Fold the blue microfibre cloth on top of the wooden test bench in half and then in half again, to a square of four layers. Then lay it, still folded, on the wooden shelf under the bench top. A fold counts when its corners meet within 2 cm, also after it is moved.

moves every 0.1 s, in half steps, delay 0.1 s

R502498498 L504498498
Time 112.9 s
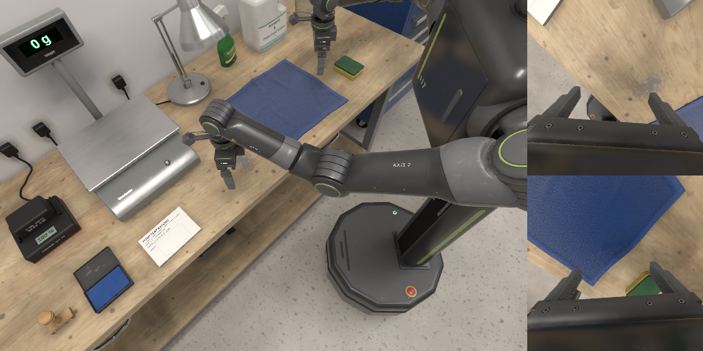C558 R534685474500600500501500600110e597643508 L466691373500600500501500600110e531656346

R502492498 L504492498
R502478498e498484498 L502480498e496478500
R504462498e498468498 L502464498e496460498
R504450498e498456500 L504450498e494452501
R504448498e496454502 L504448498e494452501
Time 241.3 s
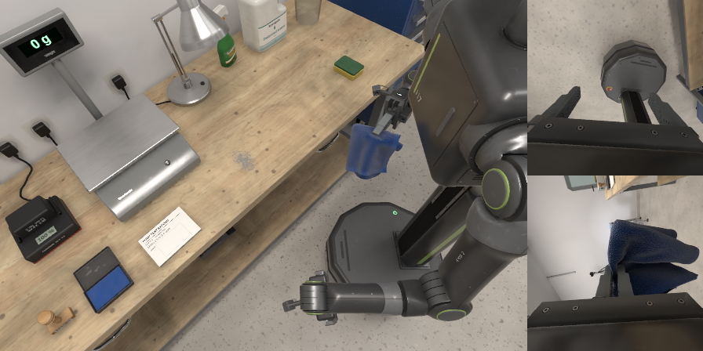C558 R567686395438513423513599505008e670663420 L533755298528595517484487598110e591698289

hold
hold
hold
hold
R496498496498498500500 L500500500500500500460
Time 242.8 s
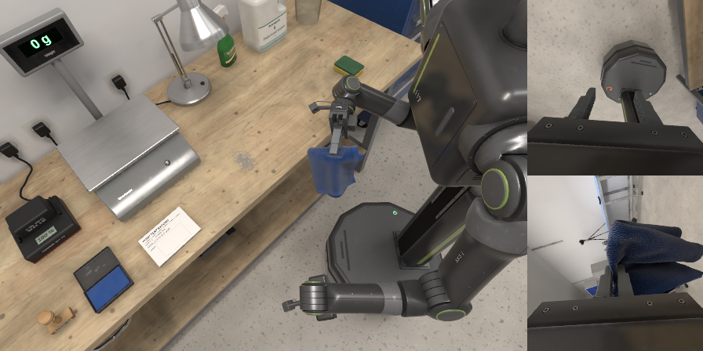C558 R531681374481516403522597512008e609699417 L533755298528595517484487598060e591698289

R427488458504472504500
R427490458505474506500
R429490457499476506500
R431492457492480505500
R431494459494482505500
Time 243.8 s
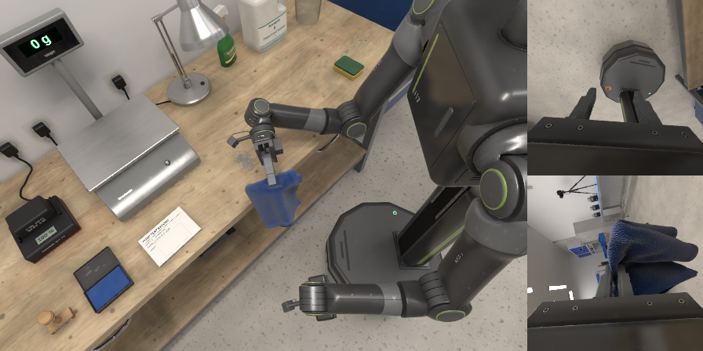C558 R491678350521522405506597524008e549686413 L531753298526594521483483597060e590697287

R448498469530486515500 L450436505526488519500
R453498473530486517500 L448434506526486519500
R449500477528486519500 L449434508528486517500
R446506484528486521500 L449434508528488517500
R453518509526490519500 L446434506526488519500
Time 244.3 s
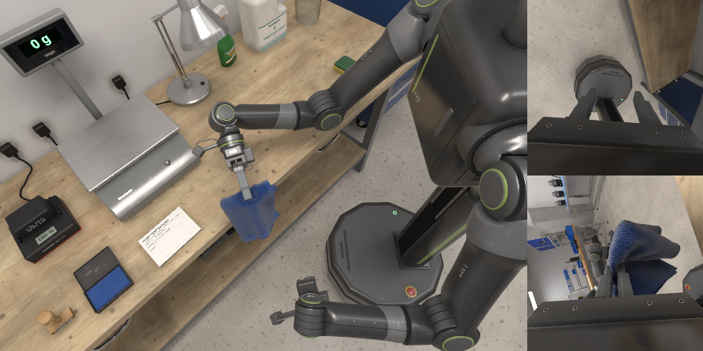C558 R476679342528550418486586548008e529668408 L516735299506588546477456587060e586691272

R466530536526496515500 L448434506526486519500
R476536553523500512500 L451432507528486519500
R482536556523500510500 L450432505528488519500
R486540554521500510500 L448434506526486519500
R485542550521500508500 L447436510526486517500
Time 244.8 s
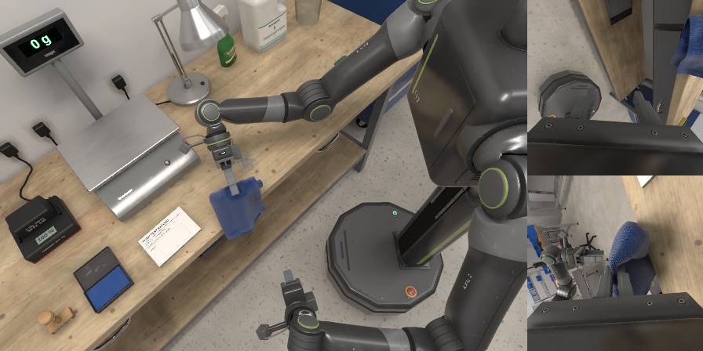C558 R468690355523571433476571567008e525664411 L500715301482571568477430567060e583684261

R485544552521500506500 L448440522528490517500
R484542554519500508500 L449446534528492515500
R486540554517500506500 L453456551526494513500
R485536552513500505500 L455464563525498511500
R483534552511500505500 L457470569525500509500
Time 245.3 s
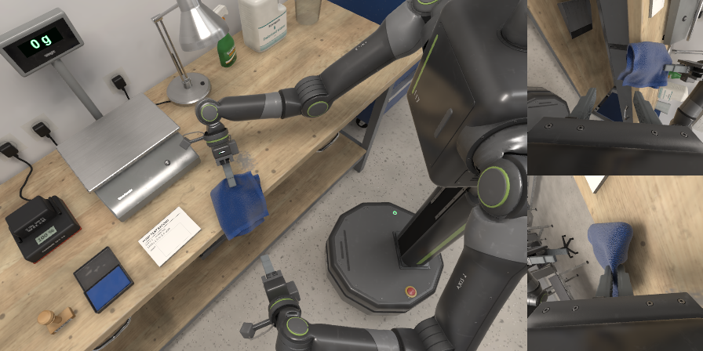C558 R463702369520581444473559576007e524664416 L486703313471549582483413546060e576685265

R485534550511500505500 L461474567521500508500
R493520531 L476484543513500505500
R501504510504500502500
hold
hold
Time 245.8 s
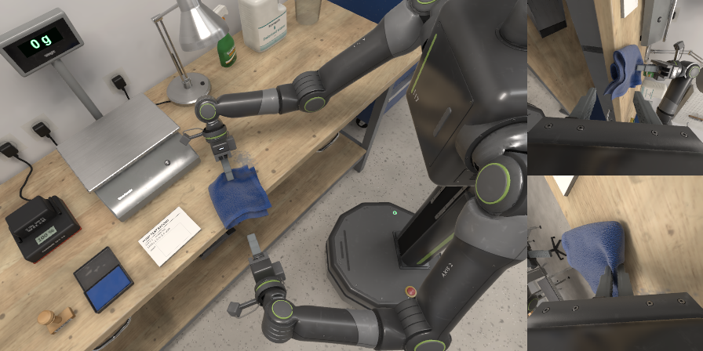C558 R461706374518583448472555579007e523664419 L481701320470541586486409538060e571687271

hold
R502500504502500500500
hold
L502498504
L502498504
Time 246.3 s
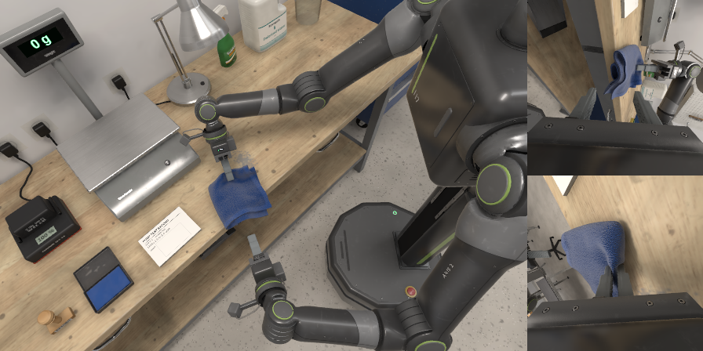C558 R461706374519584448472555579007e523664418 L481701321470541586486409538060e571688271

hold
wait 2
L476510521502500502492
L450524540
L439528547502500502500
L440528545502500502500
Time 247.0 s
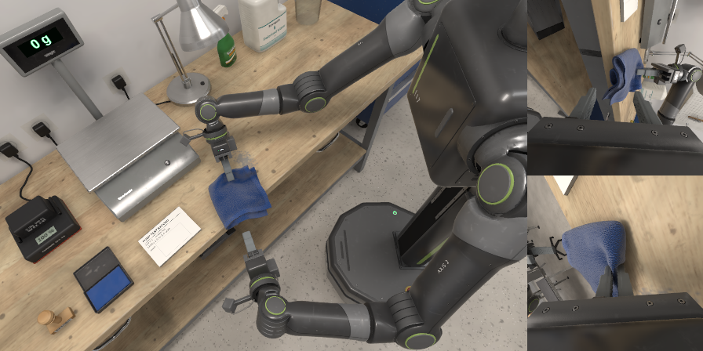C558 R461706374519584448472555579007e523664418 L474704326469539587487408537057e563689280

L448522542502500502500
L458516541
L472506537
L485498532
L493490527
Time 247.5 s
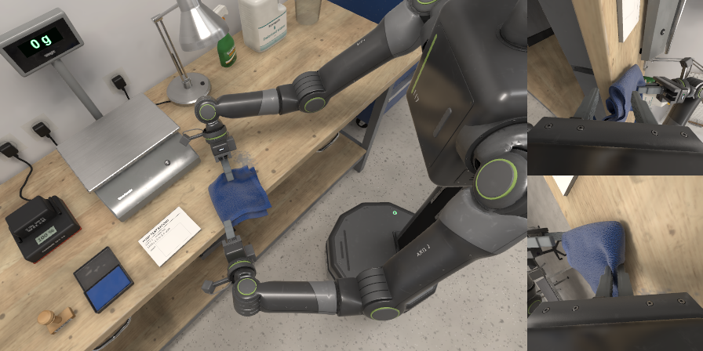C558 R461706374519584448472555579007e523664418 L462709338469538587488407535052e552688290

L494482523
L498474516
L501468508
L501468510
L501470512
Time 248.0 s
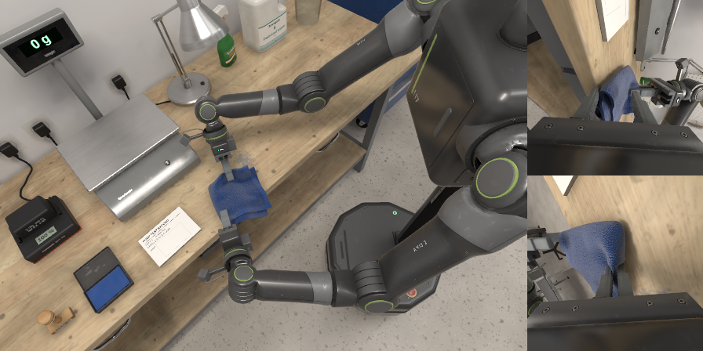C558 R461706374519584448472555579007e523664418 L460703341469538587488407536052e551687292

L503480510
L503492506
hold
hold
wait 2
L504498500
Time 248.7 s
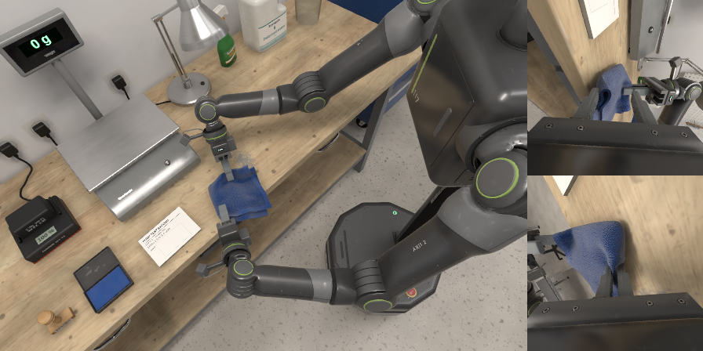C558 R461706374519584448472555579007e523664418 L460700343469538587488407536052e551687292

hold
hold
hold
L503494512
L506490521502500502500
L515492523
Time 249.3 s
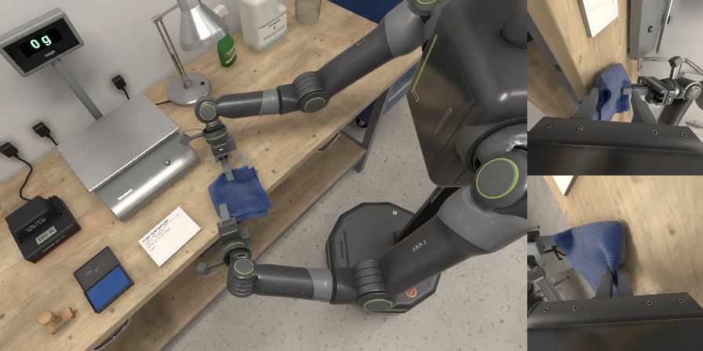C558 R461706374519584448472555579007e523664418 L461700344469537588488407535052e551688293

L524494521500500500500
L530496519
L532498517
L532498515
L534498514
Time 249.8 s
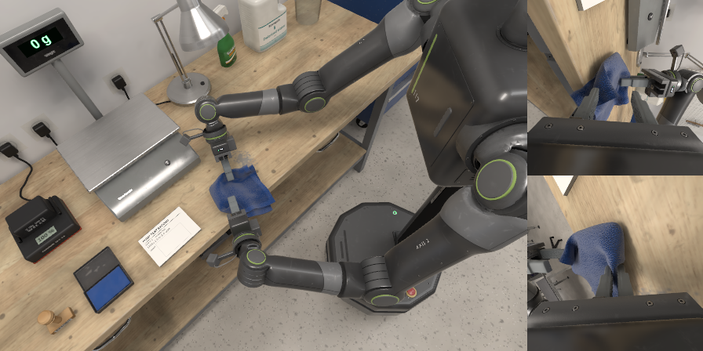C558 R461706374519584448472555579007e523664418 L468699349469537587488407535052e558692296

L534498514
L532498513
L519498508
L509498505
hold
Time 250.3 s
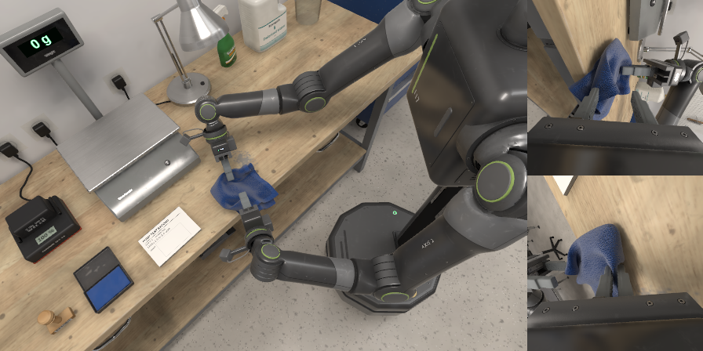C558 R461706374519584448472555579007e523664418 L474699351469537587488407535052e563694298

hold
hold
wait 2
L504500481
R502492500500502502500 L504500461
R501464494502510502500 L503500453
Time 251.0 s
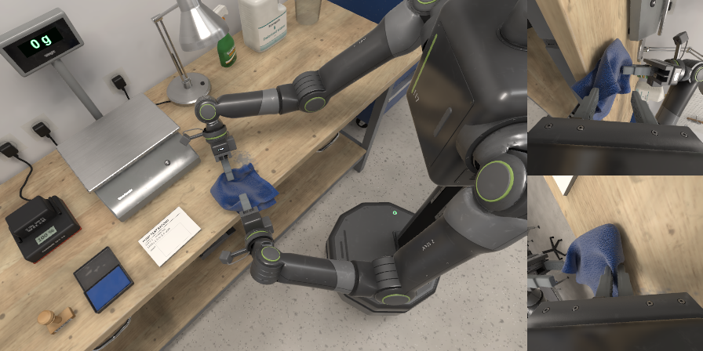C558 R461705374517584448473555579007e523664418 L474699346469537588488407535052e563694294

R501436488502518502500 L501498456498502498492
R500424482502522502500 L492494463492510497500
R501424476502522500500 L481488472488518497500
R501430468502520500500 L472484481484524498500
R500436460502518500500 L468482483482526498500
